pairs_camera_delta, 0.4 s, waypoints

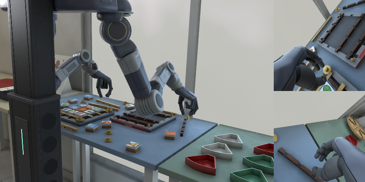R 244 105 1372, -2 97 23, 99 5 -10, 19, tips 15 30 125, 24 64 125, 6 64 125, -10 41 66, -22 39 60. L -174 21 1503, -1 97 23, -86 10 -49, 19, tips 14 -29 125, 24 -64 126, 7 -64 126, -10 -41 66, -21 -39 59. Base. Camera 491, 2 -97 -23

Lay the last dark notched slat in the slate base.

R: position x=-12 y=+23 z=+4 rotation rx=-0.7 ry=+7.5 rz=+2.0 grip=-1 thumb thumb_x=+0 thumb_y=+0 thumb_z=+0 index index_x=+0 index_y=+0 index_z=+0 middle middle_x=+0 middle_y=-1 middle_z=+0 ring ring_x=+0 ring_y=+0 ring_z=+0 little little_x=+0 little_y=+0 little_z=+1 | L: position x=-49 y=-5 z=+17 rotation rx=+0.1 ry=+6.6 rz=+2.2 grip=-1 thumb thumb_x=+0 thumb_y=+0 thumb_z=+0 index index_x=+0 index_y=+0 index_z=+0 middle middle_x=+0 middle_y=+0 middle_z=+0 ring ring_x=+0 ring_y=+0 ring_z=+0 little little_x=+0 little_y=+0 little_z=-1 | base forward=+0 left=+0 turn_left=+0.0
